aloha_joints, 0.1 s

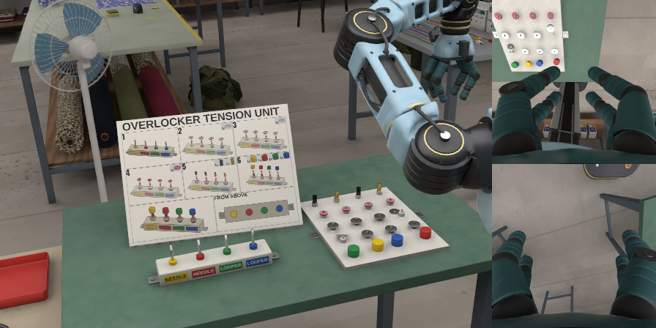R joints -1 119 18 123 -57 87 127, 361 -309 279, 0 0 -100, 0 100 0, 112, tips 19 -66 131, 19 66 131, -19 66 131, -19 -66 131. L joints 123 24 -103 79 -60 98 -21, 490 98 321, -3 1 -100, 27 -96 -2, 32, tips 19 24 131, 19 -24 131, -19 -24 131, -19 24 131. Torso joints 721. Base. Camera -801 492 770, 90 5 -42, 3 -100 -5
[2.138, 0.423, -1.803, 1.383, -1.050, 1.706, -0.366, 0.29, 0.019, 0.024, 0.131, 0.019, -0.024, 0.131, -0.019, -0.024, 0.131, -0.019, 0.024, 0.131, -0.023, 2.076, 0.319, 2.140, -0.994, 1.522, 2.215, 1.00, 0.019, -0.066, 0.131, 0.019, 0.066, 0.131, -0.019, 0.066, 0.131, -0.019, -0.066, 0.131, 0.721, 0.000, 0.000, 0.000]

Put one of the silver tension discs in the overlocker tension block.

[2.025, 0.465, -1.756, 1.451, -1.140, 1.687, 0.019, 0.29, 0.019, 0.024, 0.131, 0.019, -0.024, 0.132, -0.019, -0.024, 0.132, -0.019, 0.024, 0.131, -0.023, 2.076, 0.319, 2.140, -0.995, 1.521, 2.215, 1.00, 0.019, -0.066, 0.131, 0.019, 0.066, 0.131, -0.019, 0.066, 0.131, -0.019, -0.066, 0.131, 0.722, 0.000, 0.000, 0.000]
